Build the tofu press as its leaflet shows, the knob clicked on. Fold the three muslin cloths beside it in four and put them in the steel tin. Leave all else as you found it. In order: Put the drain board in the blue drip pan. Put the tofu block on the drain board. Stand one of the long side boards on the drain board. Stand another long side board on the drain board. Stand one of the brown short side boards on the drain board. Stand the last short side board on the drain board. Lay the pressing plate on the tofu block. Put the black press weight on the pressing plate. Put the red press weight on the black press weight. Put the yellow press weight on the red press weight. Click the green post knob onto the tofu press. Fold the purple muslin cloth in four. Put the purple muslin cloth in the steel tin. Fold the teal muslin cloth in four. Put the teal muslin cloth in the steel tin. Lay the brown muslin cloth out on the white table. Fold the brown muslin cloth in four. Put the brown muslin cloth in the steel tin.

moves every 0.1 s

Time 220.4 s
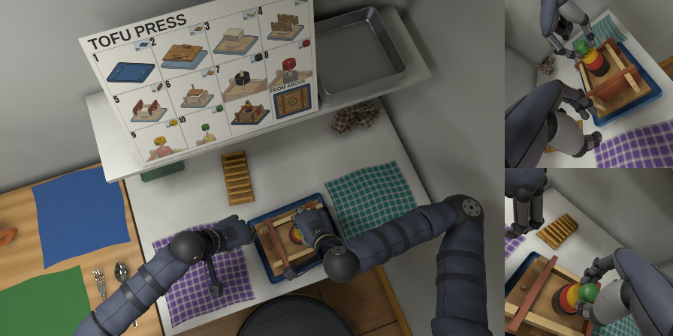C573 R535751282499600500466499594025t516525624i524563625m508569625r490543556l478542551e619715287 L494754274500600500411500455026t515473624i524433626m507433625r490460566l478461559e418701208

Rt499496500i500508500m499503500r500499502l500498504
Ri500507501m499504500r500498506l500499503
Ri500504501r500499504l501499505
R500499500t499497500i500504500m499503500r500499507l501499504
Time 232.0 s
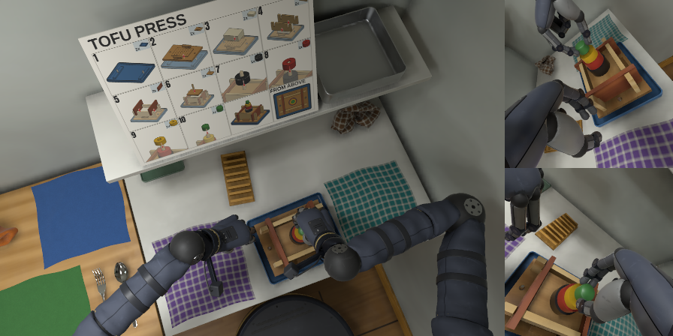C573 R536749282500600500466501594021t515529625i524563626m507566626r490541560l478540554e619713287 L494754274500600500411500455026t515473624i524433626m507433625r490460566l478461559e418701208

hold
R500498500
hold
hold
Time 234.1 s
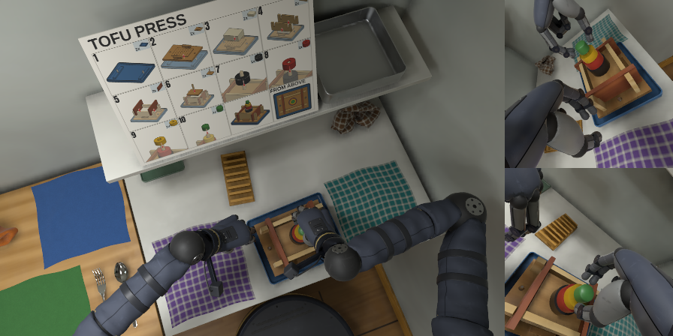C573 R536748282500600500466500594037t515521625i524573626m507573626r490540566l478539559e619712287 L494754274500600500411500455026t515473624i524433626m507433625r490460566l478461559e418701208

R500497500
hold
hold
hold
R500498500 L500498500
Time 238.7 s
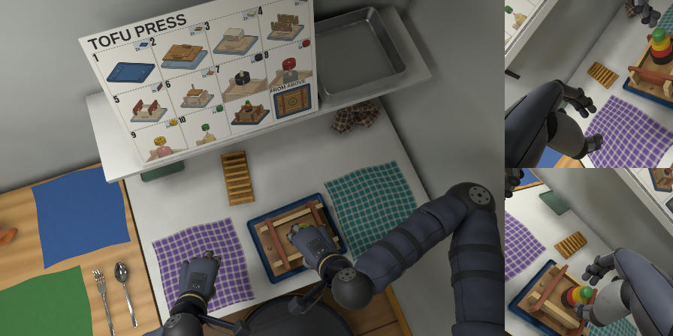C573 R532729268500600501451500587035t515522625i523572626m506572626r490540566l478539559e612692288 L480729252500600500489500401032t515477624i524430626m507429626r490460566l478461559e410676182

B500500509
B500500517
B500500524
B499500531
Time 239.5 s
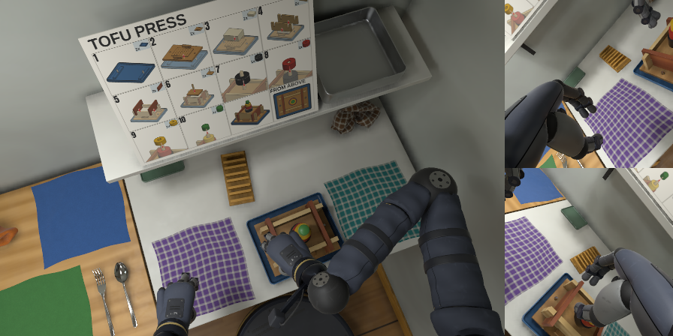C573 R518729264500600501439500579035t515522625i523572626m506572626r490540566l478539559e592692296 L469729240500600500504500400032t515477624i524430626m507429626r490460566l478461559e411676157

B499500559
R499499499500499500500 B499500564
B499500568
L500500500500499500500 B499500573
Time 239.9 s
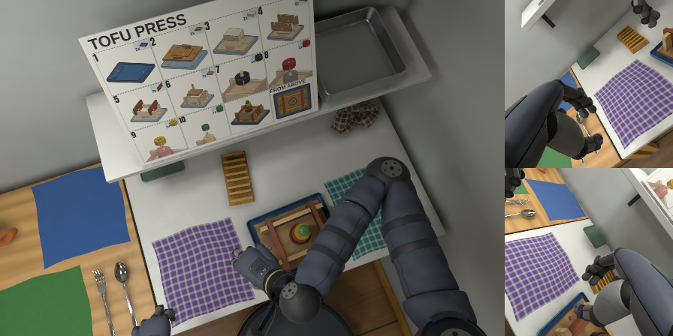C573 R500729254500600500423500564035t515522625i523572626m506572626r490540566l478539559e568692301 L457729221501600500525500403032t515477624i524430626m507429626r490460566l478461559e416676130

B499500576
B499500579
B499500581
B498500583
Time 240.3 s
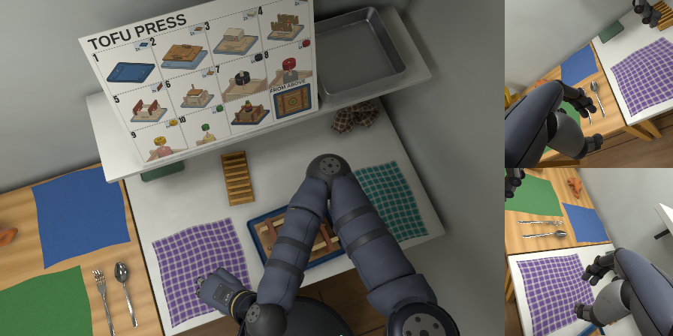C573 R482729240500600500410500544035t515522625i523572626m506572626r490540566l478539559e538692302 L448729198501600500548500412032t515477624i524430626m507429626r490460566l478461559e430676100

B498500584
B499500586
B499500586
B498500585
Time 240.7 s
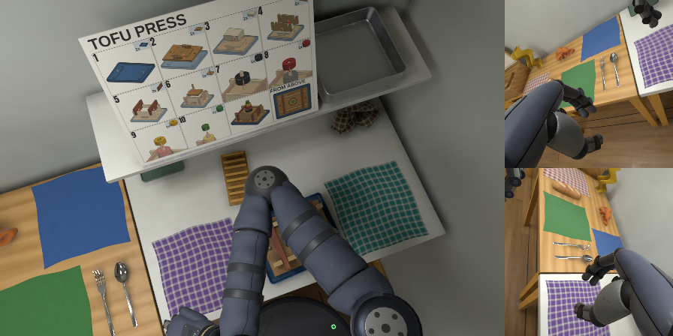C573 R468729220500600500402500520035t515522625i523572626m506572626r490540566l478539559e506692294 L446729170501600500568500427032t515477624i524430626m507429626r490460566l478461559e453676072

R500500500 B498500584
B499500584
B499500582
B499500578
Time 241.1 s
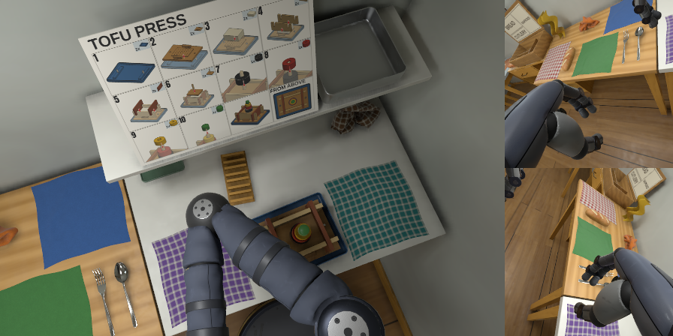C573 R460729200500600500400500498035t515522625i523572626m506572626r490540566l478539559e478692279 L449729147501600500583500444032t515477624i524430626m507429626r490460566l478461559e482676050

B499500575
B499500572
B498500568
B498500563
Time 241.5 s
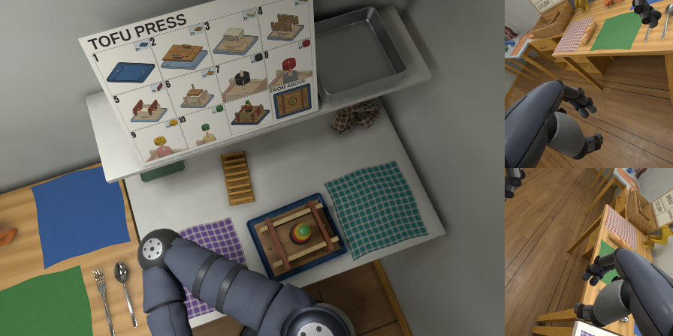C573 R457729179500600500403500476035t515522625i523572626m506572626r490540566l478539559e457692260 L458729125501600500593500464032t515477624i524430626m507429626r490460566l478461559e510676038

B499500558
R500500501 B500500553
B499500547
B499500541
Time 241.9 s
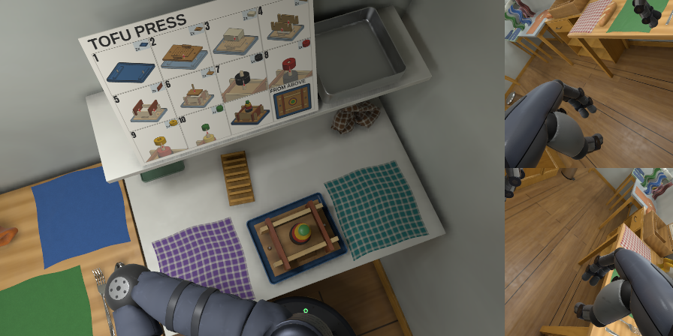C573 R457729161500600500409500458035t515522625i523572626m506572626r490540566l478539559e445692244 L469729108500600500598500482032t515477624i524430626m507429626r490460566l478461559e533676033

B499500535
L501499501 B500500529
R500500501 B500500522
L499500501 B500500515
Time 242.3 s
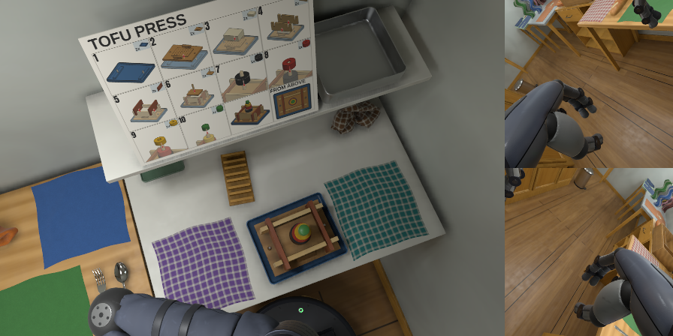C573 R459729153499600500413500450035t515522625i523572626m506572626r490540566l478539559e439692234 L475729101500600500600500491032t515477624i524430626m507429626r490460566l478461559e546676031

L499500501500501500500 B499500508
R500500501
hold
hold
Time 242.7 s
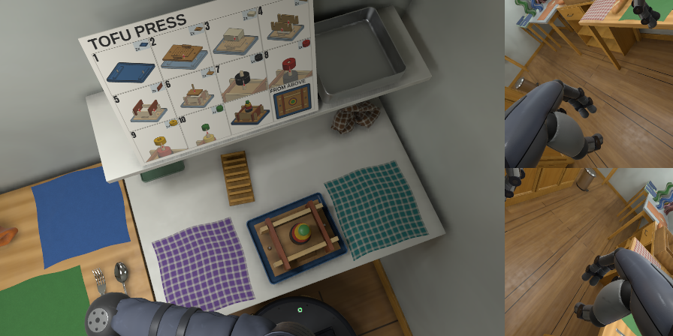C573 R460729151500600500414500449035t515522625i523572626m506572626r490540566l478539559e438692232 L477729100500600500600500491032t515477624i524430626m507429626r490460566l478461559e548676031

R500500500500501500500
hold
hold
hold
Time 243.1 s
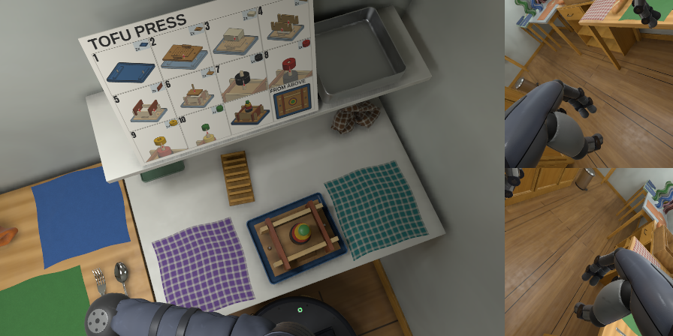C573 R460729152500600500414500450035t515522625i523572626m506572626r490540566l478539559e438692232 L476729100500600500600500491032t515477624i524430626m507429626r490460566l478461559e548676031

B503500500
B513500500
B528500500
B543500500
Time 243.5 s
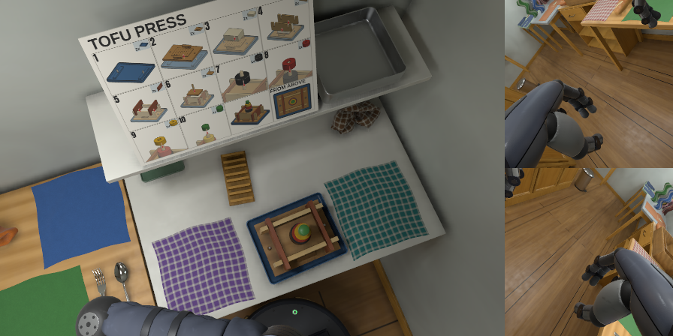C573 R456728150499600500414499450035t515522625i523572626m506572626r490540566l478539559e433692230 L473728098500600500600500491032t515477624i524430626m507429626r490460566l478461559e543676029

B552500500
B556500499
B554500499
B547500500
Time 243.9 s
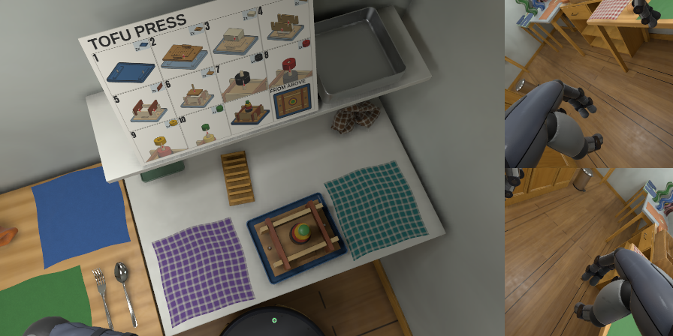C573 R430729140500600500414500450035t515522625i523572626m506572626r490540566l478539559e411692221 L446729088501600501600499491032t515477624i524430626m507429626r490460566l478461559e521676021

B536500500
B521500500
B507500499
B500500495
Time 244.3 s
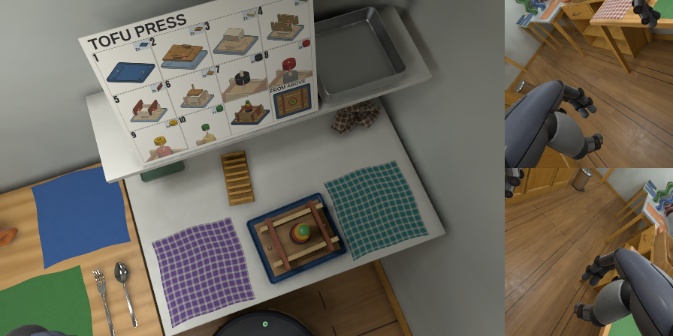C573 R422729137500600500413500450035t515522625i523572626m506572626r490540566l478539559e402692218 L439729086501600501600499491032t515477624i524430626m507429626r490460566l478461559e511676017

B499500488
B500500480
B500500473
R497501500 B500500467
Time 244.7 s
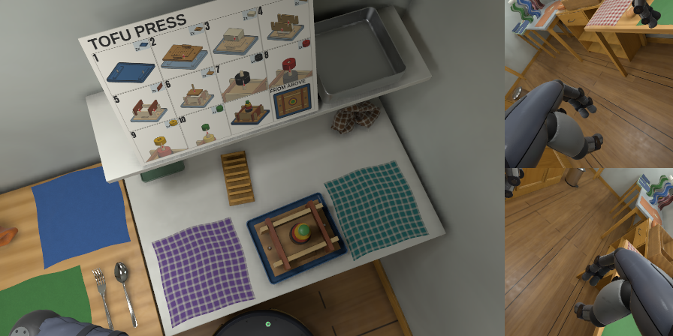C573 R422729143499600500411500455035t515522625i523572626m506572626r490540566l478539559e405692224 L436729090500600500599500486032t515477624i524430626m507429626r490460566l478461559e504676018

L499500501 B500500460
R502499502 B500500454
B500500448
B500500443
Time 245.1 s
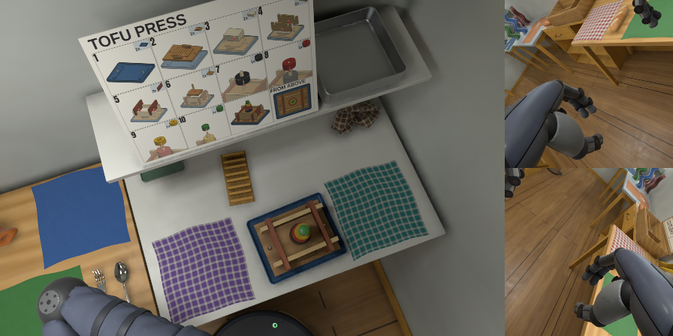C573 R421728156499600500406499467035t515522625i523572626m506572626r490540566l478539559e415692239 L428729102500600500596500472032t515477624i524430626m507429626r490460566l478461559e485676021

B500500438
B500500433
B500500429
L501499501 B500500425
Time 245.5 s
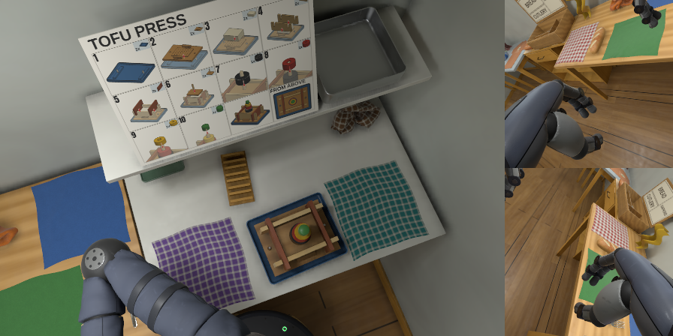C573 R422729175500600500401500486035t515522625i523572626m506572626r490540566l478539559e433692257 L418729121501600500589500454032t515477624i524430626m507429626r490460566l478461559e459676030

B500500422
R500500501 L500500501 B500500419
B500500418
B500500416
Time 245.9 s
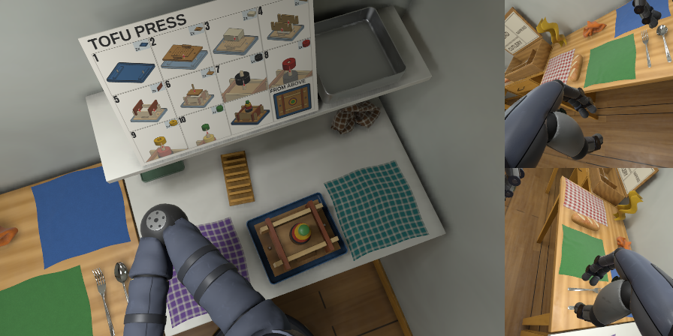C573 R430729200500600500401500513035t515522625i523572626m506572626r490540566l478539559e460692275 L412729149501600500573500432032t515477624i524430626m507429626r490460566l478461559e429676048

B500500415
B500500414
B500500415
B500500416
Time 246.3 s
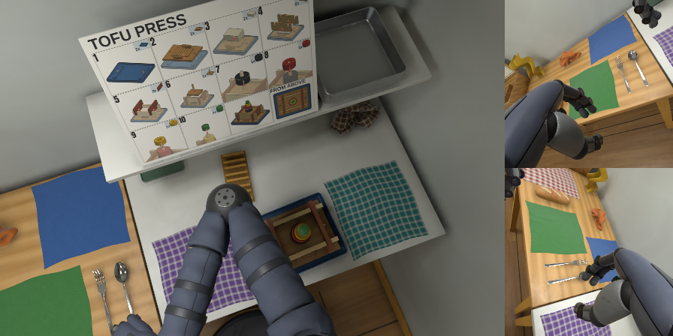C573 R444729221500600500408500538035t515522625i523572626m506572626r490540566l478539559e491692286 L413729176501600500553500415032t515477624i524430626m507429626r490460566l478461559e404676074

B500500418
B500500419
B500500422
B500500425
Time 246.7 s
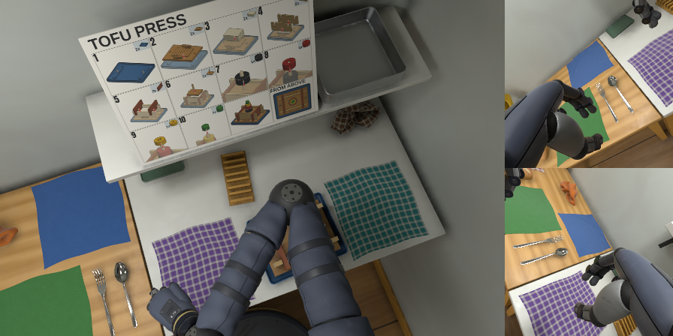C573 R459729235500600500418500557035t515522625i523572626m506572626r490540566l478539559e523692288 L419729198501600500534500406032t515477624i524430626m507429626r490460566l478461559e387676104

B500500429
B500500433
B500500439
B500500444
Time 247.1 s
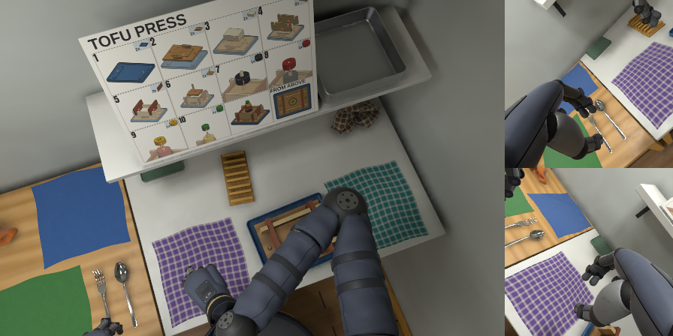C573 R477729246500600500432500574035t515522625i523572626m506572626r490540566l478539559e549692284 L430729218500600500513500401032t515477624i524430626m507429626r490460566l478461559e379676131

B500500449
B500500454
R499500499 L500500499 B500500461
B500500467
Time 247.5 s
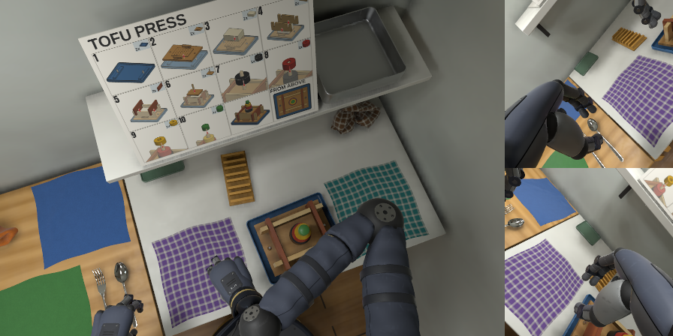C573 R489729250500600500443500582035t515522625i523572626m506572626r490540566l478539559e566692279 L439729229500600500500500400032t515477624i524430626m507429626r490460566l478461559e377676151

L499500499 B500500474
B500500481
B500500488
L499500499
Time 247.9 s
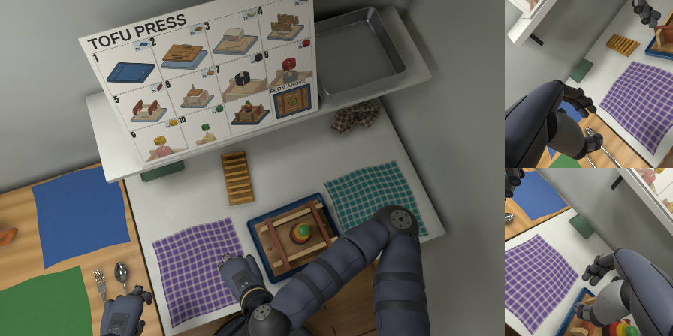C573 R494729251500600500447500585035t515522625i523572626m506572626r490540566l478539559e573693275 L443729233500600500494500400032t515477624i524430626m507429626r490460566l478461559e376676159

hold
hold
hold
hold
R500500500
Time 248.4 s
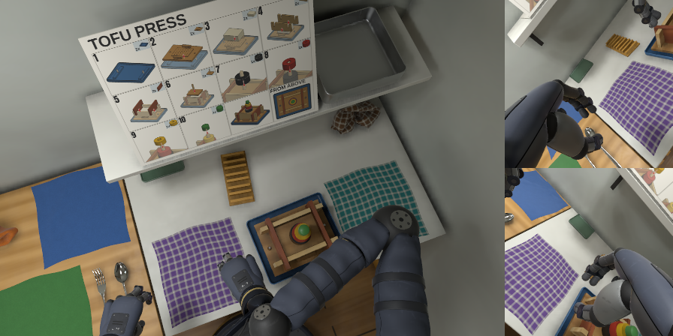C573 R494729251500600500447500585035t515522625i523572626m506572626r490540566l478539559e573693275 L442729233500600500494500400032t515477624i524430626m507429626r490460566l478461559e376676159

hold
hold
R500503499t500501500i500499500m500499500 L500503499m500501500
R501507499 L501507499500499500500
R502510498500501500500 L502510499
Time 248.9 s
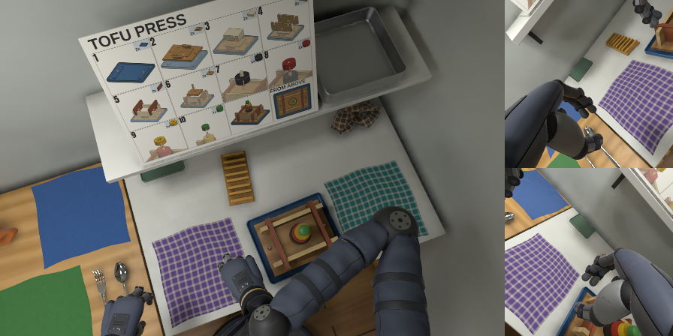C573 R494731251500600500447500585033t515522625i523571626m506571626r490540566l478539559e573693275 L443731232500600500495500400032t515477624i524430626m507430626r490460566l478461559e376677159

R502513498 L502513499500498500500
R502516498500501500500 L502516498500498500500
R503520498500501500500 L502519497500498500500
R503523497500502500500 L502523497500497500500
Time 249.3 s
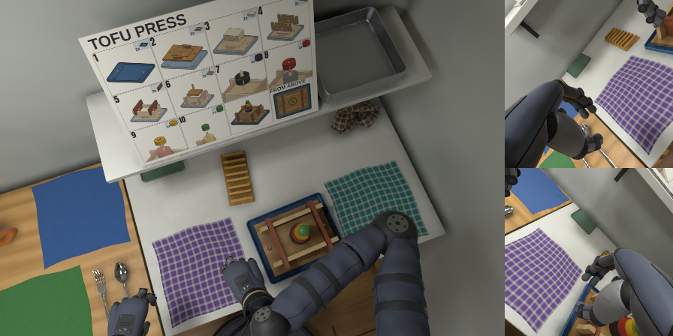C573 R495738250500600500449500586033t515523625i523571626m506571626r490540566l478539559e575698274 L443739231501600499498499400032t515477624i524430626m507430626r490460566l478461559e377680160

R503526496500502500500 L503526497500496500500t500499500i499501500
R503529495500502500500e504514494 L503529496500496500500
R504532496500502500500t500501500i500499500m500499500e505514493 L504532496501496500500
R505535495500502500500e506517492 L504535495501496501500
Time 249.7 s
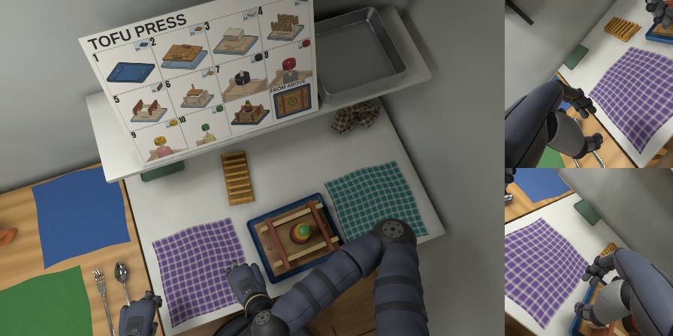C573 R496749249500600500451500587033t515523625i523570626m506571626r490540566l478539559e576704271 L445750230501600500504500400031t515476624i523431626m507430626r490460566l478461559e378687161

R505537495500503500500e505518491 L504537495500495501500
R504536495e505517490 L505536495500495500500
R504535495500502501500e505516490 L504534496500496500500
R504532495500502501500e504514491 L503531496500497500500
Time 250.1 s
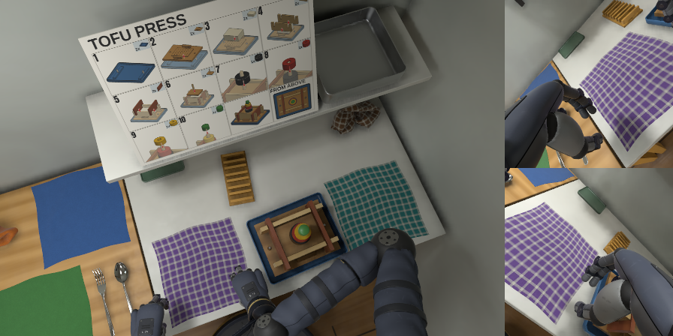C573 R498767246500600500454500589031t515523625i523570626m506570626r490540566l478539559e578712267 L447767228500600500511500401030t515476624i523431626m507430626r490460566l478461559e381697164

R504528496500502500500 L503528496500497500500
R503525496500502500500 L503525496500497500500
R503523496 L503522497500497500500e506512504
R502519498500501500500 L502518498500497500500e505509505
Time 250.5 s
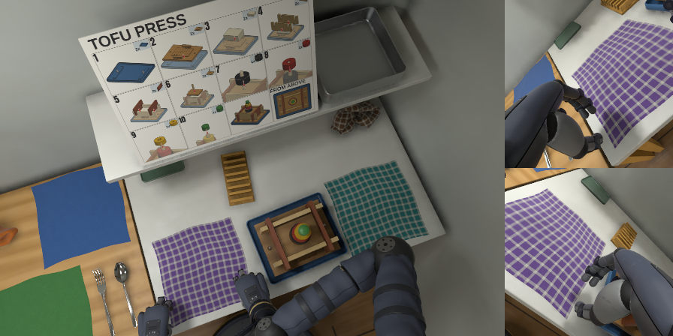C573 R499778245500600500456500590031t515523625i523570626m506570626r490540566l478539559e579717263 L448778227500600500515500401030t515476624i523431626m507430626r490460566l478461559e383703165

R502516499500501500500 L501516499
R501513498 L501513499500499500500
R501510499500501500500 L501510499
R501508499 L500509499
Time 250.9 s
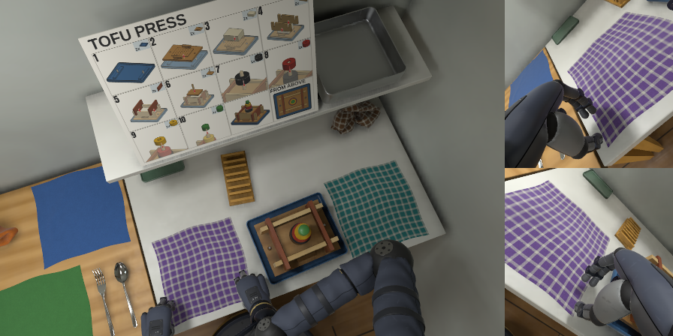C573 R500783244500600500458500591031t515523625i523570626m506570626r490540566l478539559e580719261 L448783226500600500517500401030t515476624i523431626m507430626r490460566l478461559e385706165

R501508499t500501500 L500509499
R500509499 L500509500
R500509500e499501500 L501508500
R500509500e499501500 L501508499
